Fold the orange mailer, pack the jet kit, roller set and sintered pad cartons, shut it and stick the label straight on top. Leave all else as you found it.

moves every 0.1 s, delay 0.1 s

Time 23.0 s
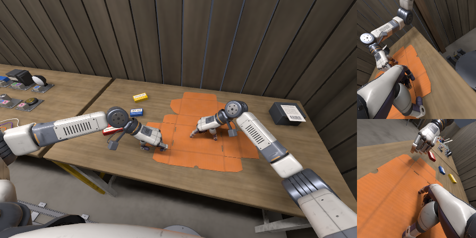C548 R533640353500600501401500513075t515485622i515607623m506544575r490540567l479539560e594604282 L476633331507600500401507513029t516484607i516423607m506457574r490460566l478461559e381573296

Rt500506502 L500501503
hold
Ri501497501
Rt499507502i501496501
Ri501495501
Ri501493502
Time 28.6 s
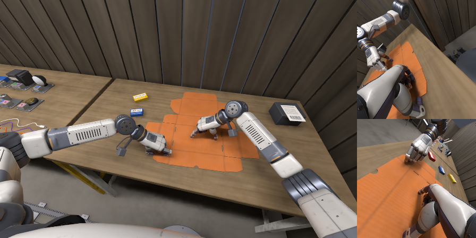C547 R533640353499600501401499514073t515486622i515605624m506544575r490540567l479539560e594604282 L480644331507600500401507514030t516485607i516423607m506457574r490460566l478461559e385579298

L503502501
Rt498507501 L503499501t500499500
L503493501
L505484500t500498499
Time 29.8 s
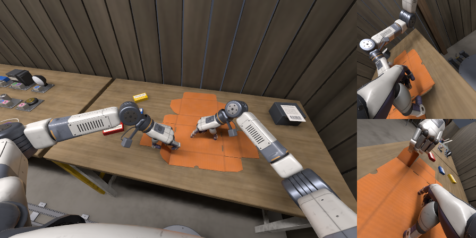C547 R532640353499600501401499514072t514487622i515604624m506544575r490540567l479539560e594604282 L489627329507600500401507514027t516482606i516423607m506457574r490460566l478461559e388576303

Rt500505501 L480493506498500490500
L471509506499500492500t500502501
L471530506e486498482
L482538505t500502501
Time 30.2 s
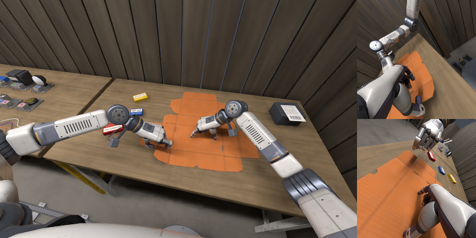C547 R533640353499600501401499513072t514487622i515604624m506544575r490540567l479539560e594604282 L479632331517598499402517514028t516483607i516423607m506457574r490460566l478461559e381574294

L497533503499500500500
L510522500
Rt501505502 L518509499
L520499498
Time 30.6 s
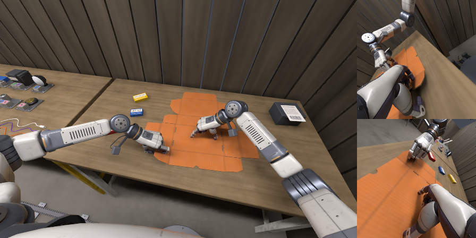C548 R532640353499600501401499513072t514487622i516603624m506544575r490540567l479539560e594604282 L481641330517598498402518514029t516484607i516423607m506457574r490460566l478461559e383579295

L520491499
L523481499
Rt501506501 L527474498
L533478497
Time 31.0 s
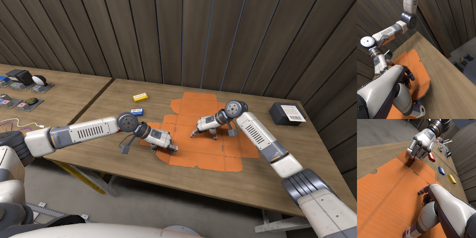C548 R532640353499600501401499513072t515486622i516603624m506544575r490540567l479539560e594604282 L489635329517598498402517513029t516484607i516423607m506457574r490460566l478461559e386579299

L539487496
L541500496
Ri500488503 L539512497e529512518
L532524498
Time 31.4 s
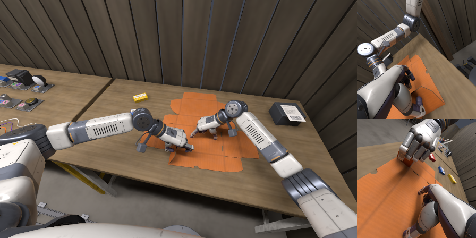C548 R532640353499600501401499513072t515487622i516604624m506544575r490540567l479539560e594604282 L507633327517598498402517513029t516484607i516423607m506457574r490460566l478461559e399583309

L524530498t500500499
L513523499
L504507501
L497487502
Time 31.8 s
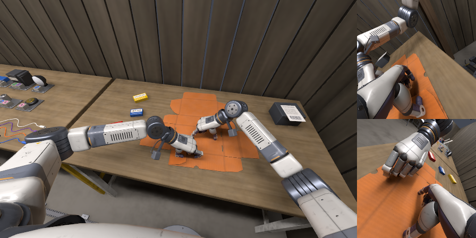C548 R532640353499600501401499513072t515487622i515603624m506544575r490540567l479539560e594604282 L514640326517599498402517513029t516483607i516423607m506457574r490460566l478461559e405588310

L492473503
L486468504
L482469504t500501500
L477472505
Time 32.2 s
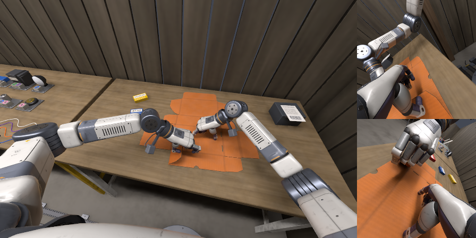C548 R532640353499600501401499513072t515487622i515603624m506544575r490540567l479539560e594604282 L509629326517598498402517513029t516483607i516423607m506457574r490460566l478461559e401584310

L476477505
L484487504
Rt502505501
hold
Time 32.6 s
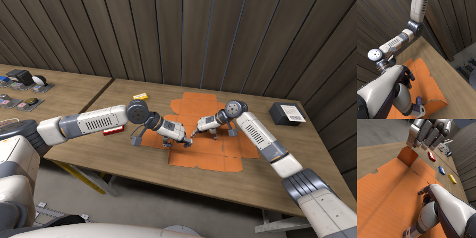C548 R533640353499600501401499513072t515487622i515603624m506544575r490540567l479539560e594604282 L501621327518598498402518513029t516484607i516423607m506457574r490460566l478461559e394578307

hold
hold
hold
hold
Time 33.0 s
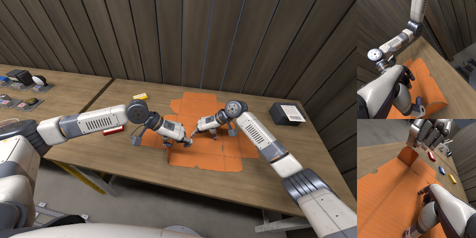C548 R532640353499600501401499513072t515487622i515603624m506544575r490540567l479539560e594604282 L501621327517598498402517513029t516484607i516423607m506457574r490460566l478461559e393578307

hold
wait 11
L483501511500500501500
L465501520500500502500e481487488
L457502523500500502500
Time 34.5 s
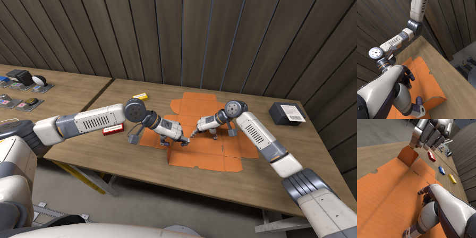C548 R532640353499600501401499513072t515487622i515604624m506544575r490540567l479539560e594604282 L494621331516599498402516513029t516484607i516423607m506457574r490460566l478461559e389575305

L459503523500500502500
L463508526500500503500
L466513529500500503500
L470518531500500503500
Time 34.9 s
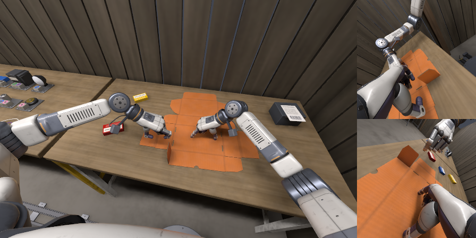C548 R532640353499600501401499513072t515487622i515603624m506544575r490540567l479539560e594604282 L477624342513599499402513513029t516484607i516423607m506457574r490460566l478461559e384573300

L472522532
L473523532500500502500
L474523532500500503500
L479527528500500503500e509504508
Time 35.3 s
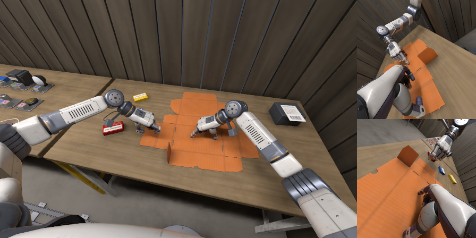C548 R532640353499600501401499513072t515487622i515603624m506544575r490540567l479539560e594604282 L465633355510600499401510514029t516484607i516423607m506457574r490460566l478461559e386575301

L485531522500499503500e510507507
L493526514501499502500
L500520505
L505511501
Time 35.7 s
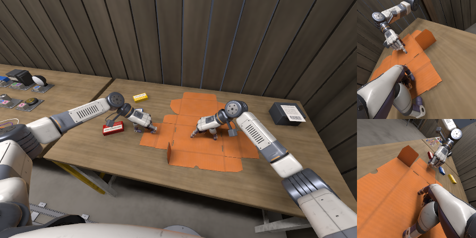C548 R532640353499600501401499513072t515487622i515603624m506544575r490540567l479539560e594604282 L461644361507600499401507513029t516484607i516423607m506457574r490460566l478461559e390579303

L508504500
L510503500
L509503501
Rt503505502 L506503501
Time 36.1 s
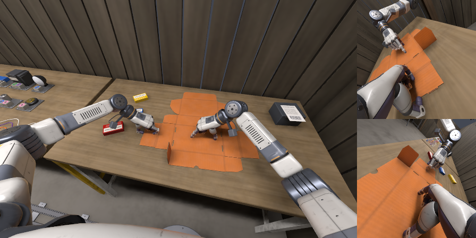C547 R533640353499600501401499513072t515487622i515603624m506544575r490540567l479539560e594604282 L463644361507600500401506513030t516485607i516423607m506457574r490460566l478461559e391579304

Ri501488503 Lt500499500
L504499500
Rt503506501 L505493500
L508483500t500498499
